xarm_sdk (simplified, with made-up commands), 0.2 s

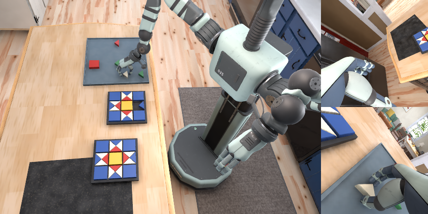R 403 -453 27, 1 0 -100, 88 -47 1, 31, tips 13 18 105, 20 61 106, 5 61 106, -8 34 55. L 472 279 415, 0 0 -100, -100 0 0, 81, tips 13 10 103, 18 -89 104, 3 -89 105, -11 -90 102. Base. Camera 820 349 1021, -38 -42 -82, -82 57 8
right.set_servo_cartesian([403.1, -453.0, 26.6, 179.3, -0.5, 62.2])
right.set_gripper_position(327)
right.move_thumb(13.0, 17.7, 104.6)
right.move_index(20.4, 61.5, 105.6)
right.move_middle(5.1, 61.1, 105.6)
right.move_ring(-8.0, 34.0, 55.3)
left.set_servo_cartesian([472.2, 278.5, 415.0, -179.9, 0.3, -90.2])
left.set_gripper_position(850)
left.move_thumb(12.6, 10.3, 103.3)
left.move_index(17.8, -89.0, 104.3)
left.move_middle(3.4, -89.5, 105.3)
left.move_ring(-10.6, -90.1, 102.1)
base.move(0.0, 0.0, 0.0)

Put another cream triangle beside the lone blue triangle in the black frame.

right.set_servo_cartesian([402.9, -453.9, 26.4, 179.3, -0.4, 62.2])
right.set_gripper_position(328)
right.move_thumb(13.2, 17.1, 104.6)
right.move_index(20.4, 61.9, 105.6)
right.move_middle(5.1, 61.0, 105.6)
right.move_ring(-8.0, 34.0, 55.4)
left.set_servo_cartesian([472.5, 278.4, 414.8, -179.9, 0.3, -90.1])
base.move(0.1, 0.0, 0.0)
